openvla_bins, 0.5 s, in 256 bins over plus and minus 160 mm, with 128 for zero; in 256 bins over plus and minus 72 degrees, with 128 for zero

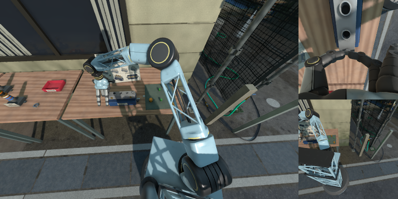R -355 -54 852, 0 58 81, -2 81 -58, 7, tips 0 -21 158, 30 121 160, 0 9 160, -30 125 157. Base. Camera 1626, 0 -57 -82

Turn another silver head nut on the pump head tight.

128 128 128 128 179 199 1 128 132 126 128 118 136 128 123 126 128 117 136 128 128 128
